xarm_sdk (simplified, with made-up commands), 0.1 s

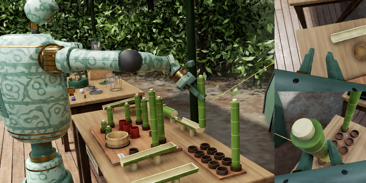R 591 -504 273, 40 -60 -69, -84 -54 -1, 31. L 426 389 288, 30 37 -88, 79 -62 1, 28. Base. Camera -402 -1567 660, 51 83 -23, 84 -54 -8
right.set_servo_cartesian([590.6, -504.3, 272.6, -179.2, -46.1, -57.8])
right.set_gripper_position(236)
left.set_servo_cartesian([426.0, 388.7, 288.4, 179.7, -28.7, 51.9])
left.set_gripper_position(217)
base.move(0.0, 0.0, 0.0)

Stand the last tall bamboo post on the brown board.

right.set_servo_cartesian([598.7, -441.4, 278.1, -179.2, -46.1, -55.3])
right.set_gripper_position(2)
left.set_servo_cartesian([425.8, 388.7, 288.1, 179.7, -28.7, 51.9])
